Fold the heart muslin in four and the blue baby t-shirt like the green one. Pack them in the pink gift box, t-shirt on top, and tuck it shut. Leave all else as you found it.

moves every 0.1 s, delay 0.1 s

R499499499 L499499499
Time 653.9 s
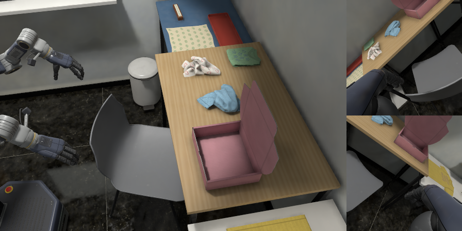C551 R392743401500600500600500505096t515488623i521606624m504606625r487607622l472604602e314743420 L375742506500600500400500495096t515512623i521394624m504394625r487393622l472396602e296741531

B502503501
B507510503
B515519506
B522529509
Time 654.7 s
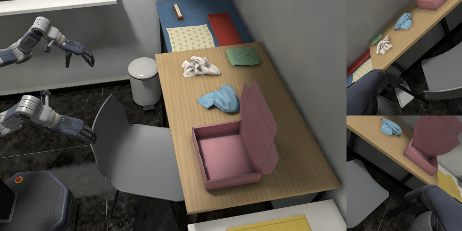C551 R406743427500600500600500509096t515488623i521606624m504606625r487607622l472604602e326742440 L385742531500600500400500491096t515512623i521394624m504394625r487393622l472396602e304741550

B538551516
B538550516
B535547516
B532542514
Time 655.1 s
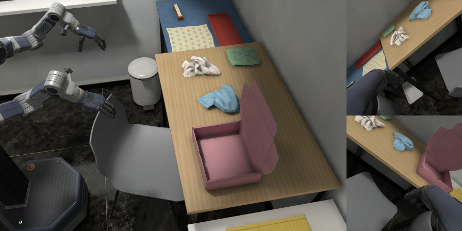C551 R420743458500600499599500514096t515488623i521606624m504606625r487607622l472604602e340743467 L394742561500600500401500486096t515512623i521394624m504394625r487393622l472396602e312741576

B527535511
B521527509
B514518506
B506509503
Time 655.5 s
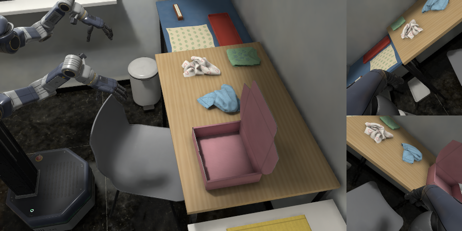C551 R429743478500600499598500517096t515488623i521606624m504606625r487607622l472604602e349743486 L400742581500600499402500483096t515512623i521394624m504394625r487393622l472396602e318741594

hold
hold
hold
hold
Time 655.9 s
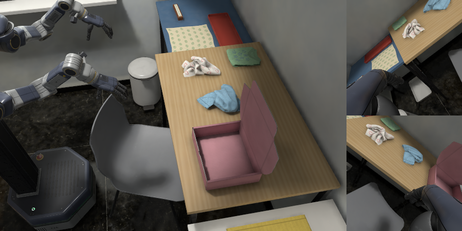C551 R429743478500600500598500518096t515488623i521606624m504606625r487607622l472604602e350743489 L399741581500600500402500483096t515512623i521394624m504394625r487393622l472396602e318741597

hold
hold
hold
hold
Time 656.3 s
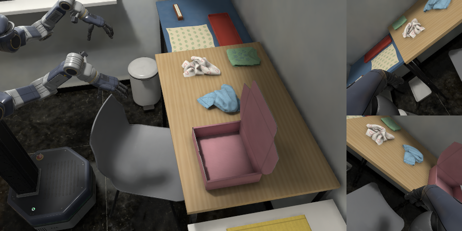C551 R430743479500600499598500518096t515488623i521606624m504606625r487607622l472604602e350743489 L400742582500600500402500482096t515512623i521394624m504394625r487393622l472396602e318741597

hold
R494505497t500501501i500499501m500498500r500498500l500499501 L500504491500502499500t500499500i500501500m500502500r500502500l500501501
R489511495500501499500t500510501i500490501m500490500r500490500l500493504 L500510483500505499500t500490501i500510501m500510500r500510500l500507504
R484516493500502498500t500512501i500487501m500488500r500488500l500492504 L500515474500507499500t500488501i500513501m500512500r500512500l500508504
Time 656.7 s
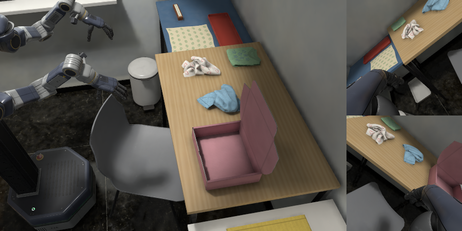C551 R428745478500600499598500518096t515489623i521604625m504605625r487605622l472603603e349743489 L400743579501600500401501485096t515511623i521396625m504395625r488395622l472397603e318742596

R481519491501502498500t500515501i500487500m500488500r500488500l501492504 L501517470500508498500t500485501i500513501m500512500r500512500l501508504
R479520491501502498500t500513500i500488500m500488500r500488500l501492503 L501518468500508498500t500487500i500512500m500512500r500512500l501508503
R479520491500502498500t500507500i500499500m500493500r500493500l500493503 L501519468500508498500t500496500i500500499m500503500r500506500
R480520492500502498500t500511500i500494500r500493500l500492502 L501519468500508498500t500489500i500505500m500503500r500506500l500507502e498514490
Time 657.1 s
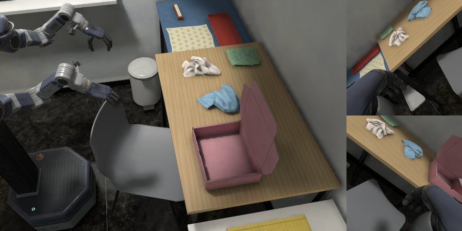C551 R420753475504600500599496514066t515507624i521587625m504589625r488589622l473592608e341753485 L401751567503600500400503496066t515494624i521413626m504411625r488411622l473408608e319749592

R480521491500502499500t500503500i500496500m500497500r500497500 L501519468499509498500t500497500m500503500l500506501e498513491
R479521491500502499500t500511500i500494500m500496500r500497500 L500519468499509498500t500497500i500506500m500505500r500504500
R479521492500502498500t502526495i500487499m500490499l500499500 L501519468500508498500m500505500
R479521491500502498500t500497500i500499500m500498500e471521473 L501518468500508498500t501485499i500507500
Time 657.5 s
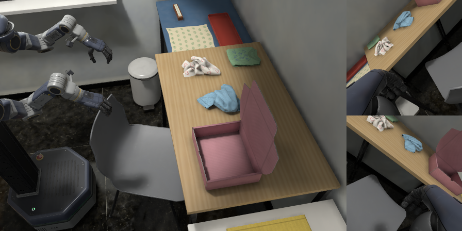C551 R412762472506600500599494511052t515516624i521582625m504584625r488584622l473586609e330764477 L402760553506600498401506509059t515489624i521417625m504415625r488416622l473415609e318755587

R480521491501502498500i500503500 L501518468500509498500t499500500i500500501
R480520492 L501519468500509498500t500503500i500499500
R480520491500502499500 L501519469500508498500
R481519492500502499500e487523439 L501517472500507498500
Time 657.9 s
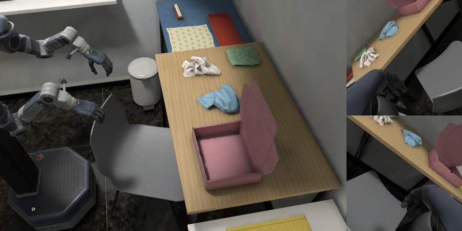C551 R403771468509600501599491509056t515511624i521582625m504583625r488584622l473585609e318774462 L403769540508600498403508522055t515487625i521418626m504417625r488416622l473415609e318761582

R483518493500501499500e502522423 L501515474499507498500t500501500
R488516494500501498500e520516413 L501514476499506499500
R492514495e533505415 L500513480500505499500
R494514496501501500500e532495430 L500512483500505499500
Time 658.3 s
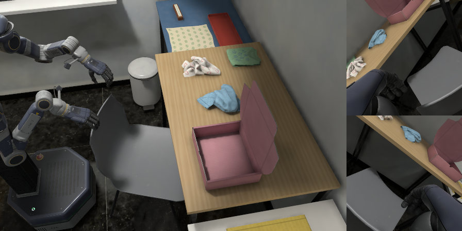C551 R398779466512599500599488507057t515511624i521583625m504583625r488584622l473585609e319783429 L404775529510599496406510532057t515489624i521417625m504417625r488416622l473415609e318766577

R494516496e520491449 L501512484500504499500
R495521497500501500500e507491464 L501518484500504499500
R498526498e497492474 L501526485500504499500e492508491
R501529499e491494483 L502532490e488509490
